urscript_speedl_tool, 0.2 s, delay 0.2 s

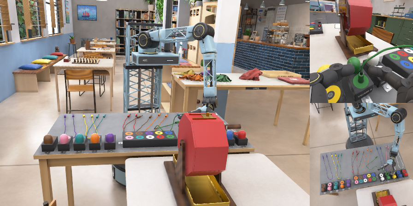R 278 526 1241, -36 25 -90, -93 -1 37, 29, tips 0 -27 159, 30 122 159, 0 25 160, -30 121 160. Base. Camera 614, 1 31 95, 100 -4 0

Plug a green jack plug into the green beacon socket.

speedl(in_tool([0.075, 0.020, -0.186, 0.05, -0.51, 0.12]), a=5)
rq_move(206)
set_thumb([0.000, 0.000, 0.000])
set_index([0.000, 0.000, 0.000])
set_middle([0.000, 0.000, 0.000])
set_ring([0.000, 0.000, 0.000])
set_base([0.000, 0.000, 0.00])
